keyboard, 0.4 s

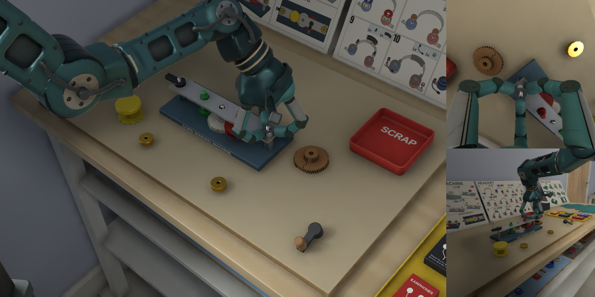R 1 831 817, 1 100 0, -93 1 38, 20, tips 0 -19 136, 16 9 136, -15 9 136. Base. Camera 894, -7 72 69, 100 9 0

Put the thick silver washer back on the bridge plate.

> z15 thumb 0 -4 0 index 5 3 1 middle -6 4 1
